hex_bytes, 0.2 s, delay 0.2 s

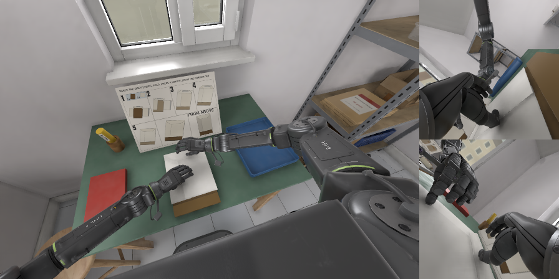R -118 587 362, -67 73 9, -74 -67 -8, 36, tips 11 17 103, 18 65 105, 3 66 105, -10 66 102, -23 68 92. L -93 591 248, 46 72 52, -66 67 -34, 36, tips 12 -17 100, 18 -65 105, 3 -66 105, -11 -66 102, -23 -68 92. Base. Camera 633, 0 80 60, 100 0 0

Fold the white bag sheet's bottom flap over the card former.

80680380C8008008006C48037EC80E8008008008008008008008008008008008008008008008008008005C880080D800800800800800800800800800800800800800800800800
